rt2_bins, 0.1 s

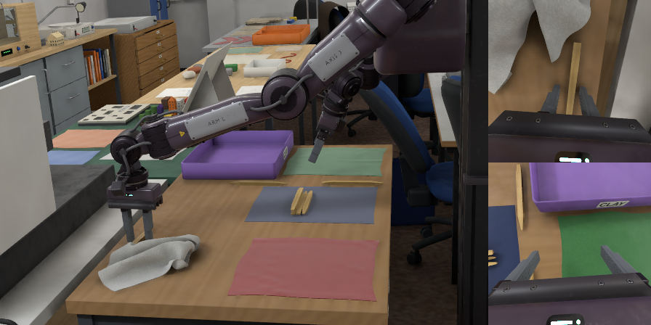R 307 -260 71, 41 -13 -90, -3 -99 12, 110. L 653 233 16, 0 -1 -100, 100 -9 0, 34. Base. Camera 94 1629 618, 21 -93 -29, -98 -20 -7

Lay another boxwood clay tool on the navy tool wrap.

0 117 136 127 129 138 125 0 128 128 128 128 128 128 176 128 128 128
